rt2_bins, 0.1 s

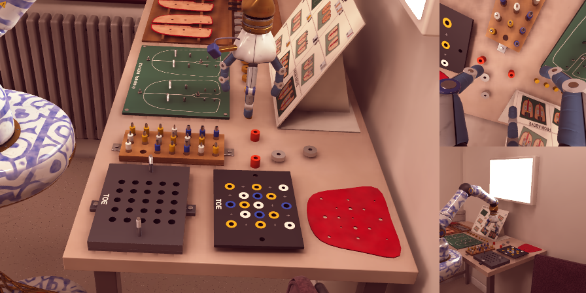R 589 129 116, -1 0 -100, 8 100 0, 105, tips 0 -63 147, 51 30 147, -51 30 147. Base. Camera 513 -882 702, 1 81 -58, 100 1 4

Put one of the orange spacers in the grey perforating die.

0 131 129 118 128 128 128 97 128 130 128 126 126 128 130 126 128 128 128 128
